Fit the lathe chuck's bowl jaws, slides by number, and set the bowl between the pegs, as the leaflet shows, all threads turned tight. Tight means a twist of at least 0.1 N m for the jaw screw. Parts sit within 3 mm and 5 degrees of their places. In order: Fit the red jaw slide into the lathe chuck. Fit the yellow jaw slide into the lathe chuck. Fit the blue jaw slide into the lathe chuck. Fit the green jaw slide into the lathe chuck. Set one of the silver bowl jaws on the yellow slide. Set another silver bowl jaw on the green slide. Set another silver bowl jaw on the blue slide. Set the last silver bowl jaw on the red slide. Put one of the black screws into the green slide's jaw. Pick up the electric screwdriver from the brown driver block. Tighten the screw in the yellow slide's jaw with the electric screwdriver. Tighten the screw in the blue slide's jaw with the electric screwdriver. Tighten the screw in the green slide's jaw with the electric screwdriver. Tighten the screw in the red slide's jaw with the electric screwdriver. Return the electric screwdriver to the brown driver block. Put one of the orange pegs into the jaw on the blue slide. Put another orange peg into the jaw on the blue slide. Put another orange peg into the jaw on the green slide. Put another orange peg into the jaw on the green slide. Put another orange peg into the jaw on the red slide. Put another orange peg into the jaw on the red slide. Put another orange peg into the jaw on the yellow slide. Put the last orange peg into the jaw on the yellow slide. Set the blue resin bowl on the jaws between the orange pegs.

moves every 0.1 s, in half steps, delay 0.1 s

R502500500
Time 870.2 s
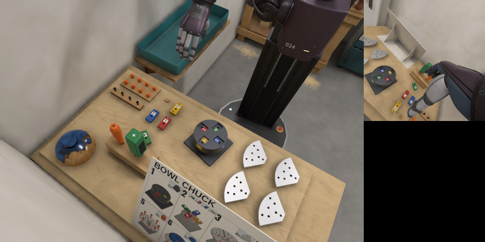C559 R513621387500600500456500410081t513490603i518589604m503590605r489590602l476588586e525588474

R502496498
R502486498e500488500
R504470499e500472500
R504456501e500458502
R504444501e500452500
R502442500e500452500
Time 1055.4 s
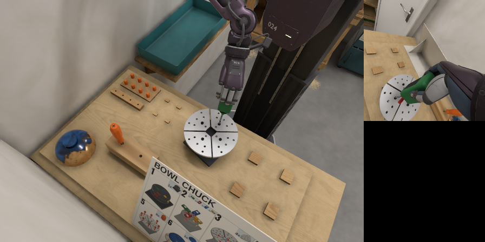C559 R538641359495600503488503401035t522516604i517564606m503562605r489559601l477559592e499567424

R496462499500506500500
R488462500500514500500t494532489i500481495m501490497
R476470501500526502500e508476515
R466478500500534502500t494532489e509480511
R460488499500540502500e505488507
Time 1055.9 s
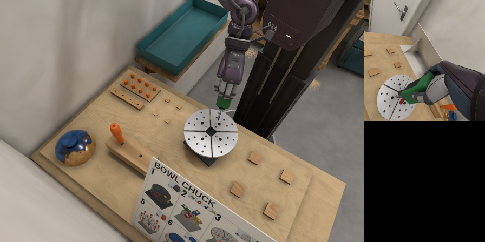C559 R536635360496600503482503402035t519515604i517564605m503562605r489561601l477559592e501563427

R458496501500540500500e504494503
R458504501500540502500
R464510501500536502500t497533489i500483496r501495499
R476516499500526502500
R486518498500516502500
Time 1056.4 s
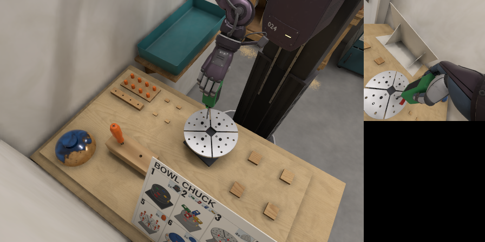C559 R525634360497600504450502414036t515515605i517563605m503563605r489562601l477559592e501561428

R494514499
R500506500
R502500500500500500500
R504498501t497533489r501495499
hold
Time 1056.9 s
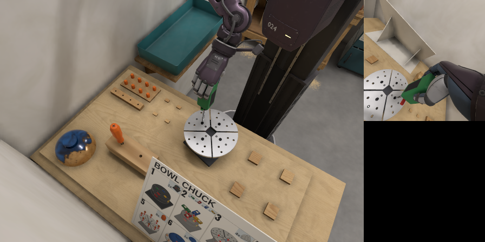C559 R523637360496600505444502417036t514515605i517563605m503563605r489563601l477559592e501563426

hold
hold
hold
R502502498
R502508498
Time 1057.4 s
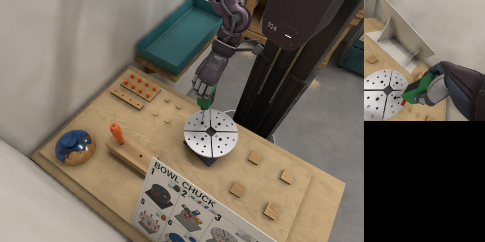C559 R523638360497600505444502417036t511514605i517563605m503563605r490564601l477559592e501564426

R502512498500502500500
R502514500t501533489i501484496
R502514500
R504514501
R504514503
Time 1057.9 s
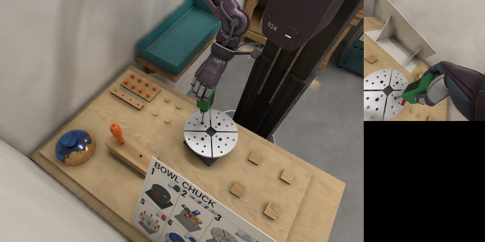C559 R522640359497600504443501418036t511514605i518563605m503563605r490564601l477559592e500565425

hold
R500512500502502500500
Rt502534489i499485497
hold
R502512500
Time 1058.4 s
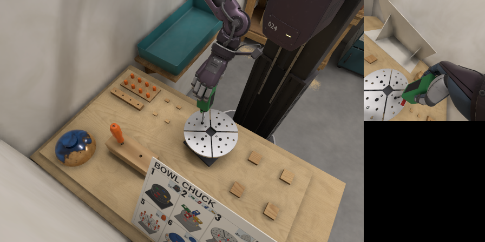C559 R522640360496600504442501418036t511514605i518562605m504563605r490564601l477559592e500566425

hold
R502512500t503534489r500494499
hold
R502512500500502498500
hold
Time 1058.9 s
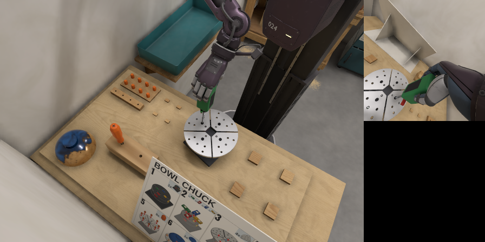C559 R522641360496600504442501418036t512514605i518562605m503563605r490564601l477559592e500566425

R502512500
hold
R502512500
R502512500502502500500
hold
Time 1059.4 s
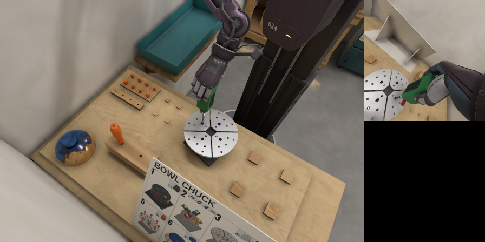C559 R522641360496600503441501419036t512514605i518562605m503563605r490563601l477559592e500566425

R502512500t504534489
hold
R500512500
hold
R500514500502502498500
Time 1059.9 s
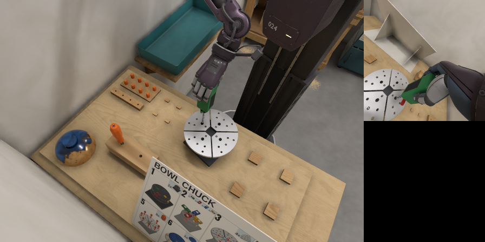C559 R523641360496600504441501419036t514514605i518563605m503563605r490563601l477559592e500566424

hold
R502512500
Rt501534489
hold
hold
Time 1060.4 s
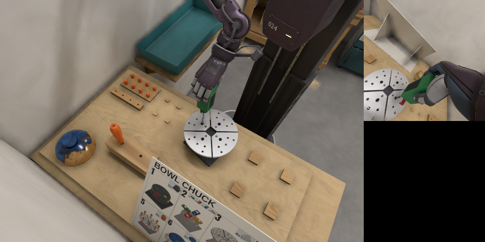C559 R522641360497600504440501420036t514514605i518563605m503563605r490563601l477559592e500567424

R502512500502502500500
hold
R502512500
hold
hold
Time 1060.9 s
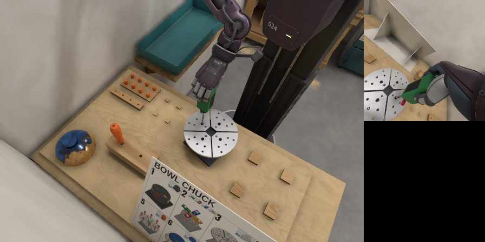C559 R523642360496600504440501420036t513514605i518562605m504563605r490563601l477559592e500567424

R498498498500500500500t511535489i499489497m500489497r500493499
Rt518536489i499492498r499493499
hold
Rt520537488m499490497
R500500498502506500500
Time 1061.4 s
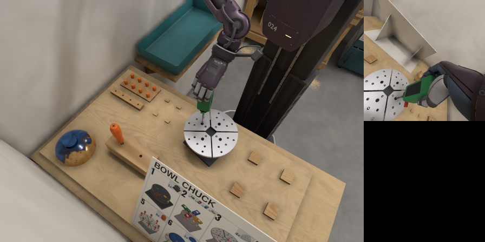C559 R523642359496600503442500419036t503512604i518559605m505563605r491568601l477559592e500567424

R502500498502498500500t521537488r498492499
R502500500502484500500
R504500501500470500500t522537487m498489497
R504500501500464500500
R504500499500462500500t519537487i498488497
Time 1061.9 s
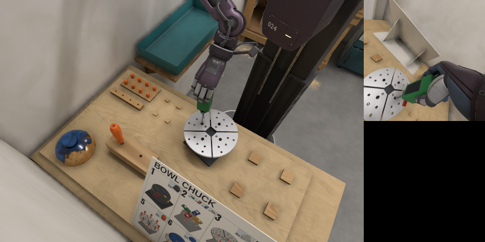C559 R522642360495600503455501411037t510513604i518561605m504564605r490566601l477559592e498567427

R504500499500462500500e491502525
R504500499500462500500t512535488i499485497r500494499
R504500499500462500500
R504500501500468500500t505533489i500482496r500495499
Rt501531489i500481495
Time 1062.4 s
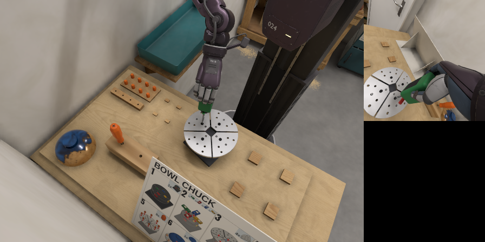C559 R523641360495600502487501401035t522516604i517564606m503563605r489561601l477559592e496568433

Rt498530490i500480495r500496499
Rt496530490m501490497
hold
R502498498500500500500t495531490r501496500
R502488498t494531490
R500474498
R491464493500504502500t494531489
